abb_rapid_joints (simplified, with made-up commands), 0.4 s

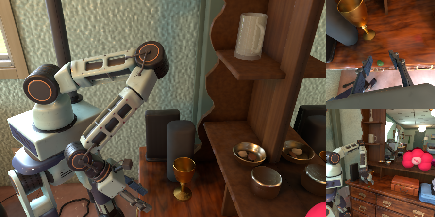R joints 138 -73 126 143 -56 -92 -161, 383 79 64, 36 52 -77, 82 -57 0, 60. Torso joints 420. Camera 826 -340 744, -57 66 -48, 76 65 0
MoveAbsJ [138.2,-72.9,126.3,143.2,-56.2,-91.9,-161.5], v10, fine, tool0;
g_MoveTo 59.8;
Set_torso [420.4];

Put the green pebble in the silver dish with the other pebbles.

MoveAbsJ [141.0,-77.8,131.5,141.6,-52.7,-93.9,-167.0], v100, fine, tool0;
g_MoveTo 53.6;
